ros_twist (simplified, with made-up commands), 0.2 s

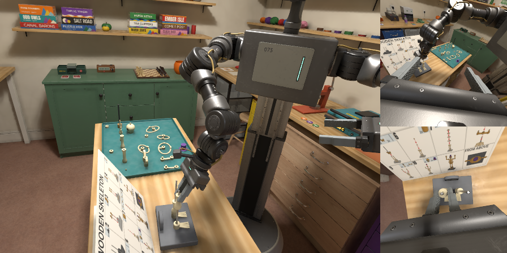R 661 -170 176, 34 -31 -89, -68 -73 0, 19. L 526 184 467, -13 -95 -28, -99 13 0, 110. Base. Camera 1179 77 726, -81 -36 -45, -44 89 8

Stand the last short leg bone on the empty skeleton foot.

right_twist: {linear: {x: 0.000, y: 0.000, z: -0.162}, angular: {x: 0.00, y: 0.00, z: 0.00}}
right_gripper: {position: 0.010}
left_twist: {linear: {x: 0.000, y: 0.000, z: 0.000}, angular: {x: 0.00, y: 0.00, z: 0.00}}
left_gripper: {position: 0.110}
cmd_vel: {linear: {x: 0.000, y: 0.000}, angular: {z: 0.00}}
